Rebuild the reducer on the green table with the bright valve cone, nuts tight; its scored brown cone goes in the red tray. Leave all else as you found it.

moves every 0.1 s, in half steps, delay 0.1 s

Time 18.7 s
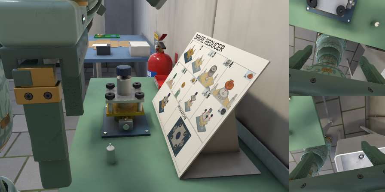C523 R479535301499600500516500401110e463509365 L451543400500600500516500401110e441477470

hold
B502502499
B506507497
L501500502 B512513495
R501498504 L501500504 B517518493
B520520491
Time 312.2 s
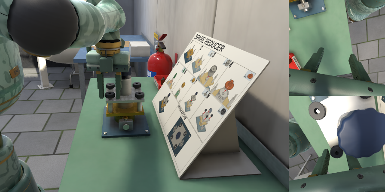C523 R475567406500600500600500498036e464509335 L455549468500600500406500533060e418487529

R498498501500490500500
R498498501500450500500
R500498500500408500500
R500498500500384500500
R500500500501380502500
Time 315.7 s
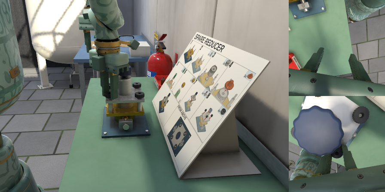C523 R474567406500600500578500437025e470473345 L455549468500600500406500533060e418487529

R500500500500508500500
R500500500500550500500
R500500500500594500500
R500500500500616500500
R500500500500620500500
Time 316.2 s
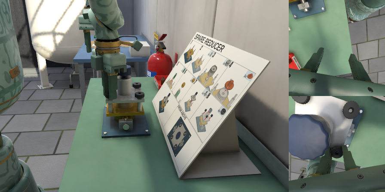C523 R474567406500600500553500415025e470474345 L455549468500600500406500533060e418487529

R500500500500622500500
R500500500500622500500
R500500500500620500500
R500500500500622500500e501526485
R500500500499622498500
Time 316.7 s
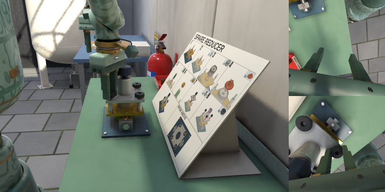C523 R474567406500600500459500409025e470478342 L455548468500600500406500533060e418487529

R500502500499622498500
R500502500500620500500
R500502500500622500500
R500502500499622498500
R500502500499622498500
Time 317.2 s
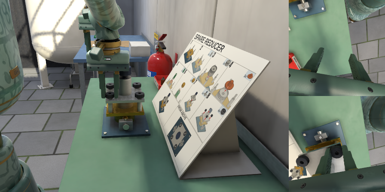C523 R474567406500600500400500505025e470484339 L455548468500600500406500533060e418488529

R500502500499620498500
R499502498499620498500
R499502498499622498500
R499502498499622498500
R499502498499622498500
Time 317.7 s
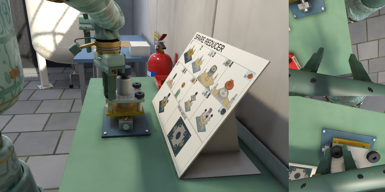C523 R474567407500600500458500591025e469491337 L455549468500600500406500533060e418488529

R499502498497622499500e492540495
R499502498498622501500
R499502498500622500500
R499504496500620500500
R499504496498620501500
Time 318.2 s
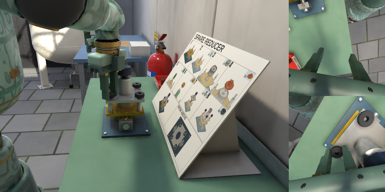C523 R475567407500600500561500579025e467501335 L455549468500600500406500533060e418488529

R499504496498622501500
R497504497498614501510
R497504497498574501500
hold
hold
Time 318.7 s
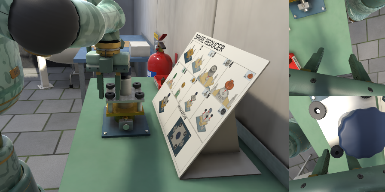C523 R475568406500600500600500498035e464509335 L455549468500600500406500533060e418488529

R498498501500492500500
R500498500500452500500
R500498500500406500500
R500498500500382500500
R500498500501378502500
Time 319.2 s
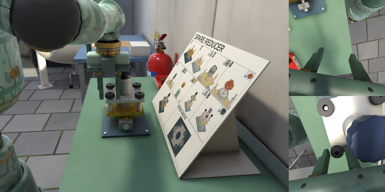C523 R474568406500600499597500526035e465506335 L455549468500600500406500533060e418488529

R500498500501380502500
R500498500503380501500
R500498500502378499500
R500498500500378500500
R500498500500380500500
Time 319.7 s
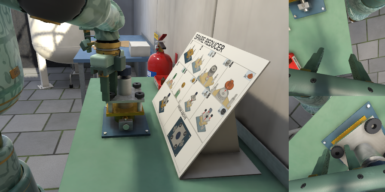C523 R474568406500600500532500595035e468497336 L455549468500600500406500533060e418488529

R500500500501380502500
R500500500501380502500
R500498500500378500500
R498498501500378500500
R498498501500378500500
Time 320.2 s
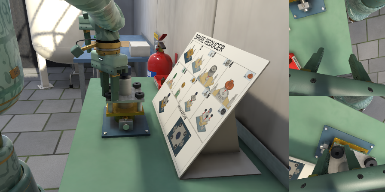C523 R475568406500600500424500564035e470489338 L455549468500600500406500533060e418488529

R500498500501380502500
R500498500501380502500
R499500498500380500500
R500498500500378500500
R500498500500378500500
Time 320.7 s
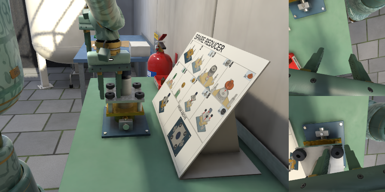C523 R474568406500600500407500462035e470482340 L455549468500600500406500533060e418488529

R500498500500378500500
R498500501500378500500
R498498501498380501500
R500498500498380501500
R500498500501378502500
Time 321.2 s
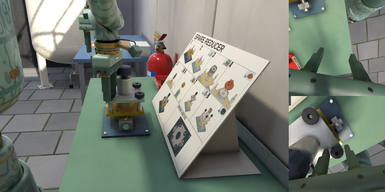C523 R474568406500600500491500400035e470476343 L455549468500600500406500533060e418488529

R500500500501378502500
R499500498500386500500
R499500498500428500500
R498498501500472500500
hold
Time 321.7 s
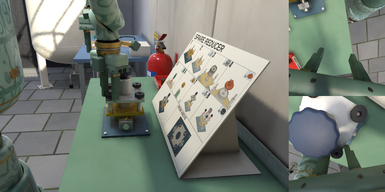C523 R474568406500600500576500435035e470473345 L455549468500600500406500533060e418488529

hold
R499498498500500500465
hold
hold
hold
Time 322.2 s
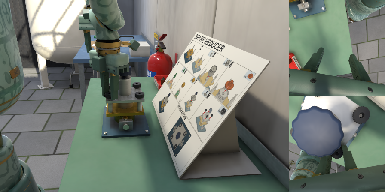C523 R474568407500600500578500437026e470473346 L455549468500600500406500533060e418488529

R500500500500508500500
R500500500499548498500
R500500500499594498500
R499500498500618500500
R499500498500620500500
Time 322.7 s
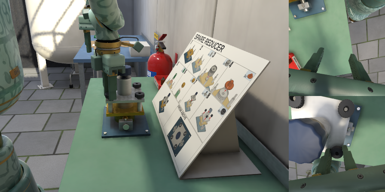C523 R474568407500600500553500415026e470474345 L455549468500600500406500533060e418488529

R499500498500620500500
R500500500500622500500
R500500500500622500500
R500500500500622500500
R500500500500622500500
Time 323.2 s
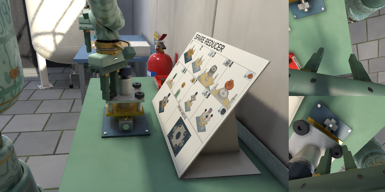C523 R474568406500600500440500420026e470478342 L455548468500600500406500533060e418488529

R500500500499620498500e499528485
R500500500499620498500
R500500500500622500500
R500500500500622500500
R500500500500622500500
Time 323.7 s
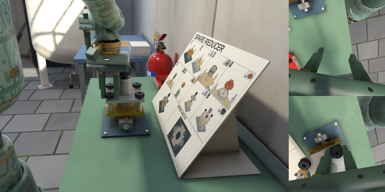C523 R474568406500600500401500516026e470485339 L455548468500600500406500533060e418487529

R500502500499622498500
R500502500499622498500
R500502500499620498500
R499502498499620498500
R499502498499622498500
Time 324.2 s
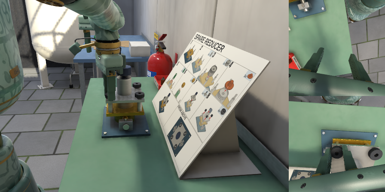C523 R474568407500600500468500595026e469492337 L455548468500600500406500533060e418487529

R499502498499622498500
R499502498499620498500
R499502498498620501500
R499502498498622501500
R499502496500622500500
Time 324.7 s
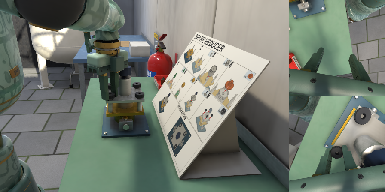C523 R474567407500600500569500572026e467500335 L455549468500600500406500533060e418487529

R499502496500622500500
R499502496498614501510
R499502496498574501500
R497502499500528500500
hold
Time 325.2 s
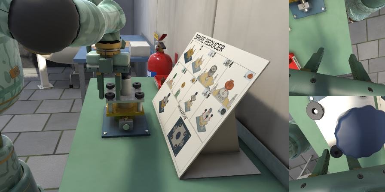C523 R475568406500600500600500493036e465508335 L455548467500600500406500533060e418487529

R498500501500490500500
R498498501500450500500
R498498501500408500500
R498498501500384500500
R500498500501378502500
